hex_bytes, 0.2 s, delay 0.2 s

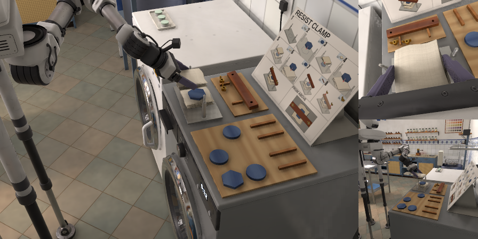R 18 726 1057, 72 67 19, 25 1 -97, 95. Base. Camera 848, -1 65 76, 100 2 0

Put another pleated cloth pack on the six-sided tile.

8077F98007E8802816412800800800
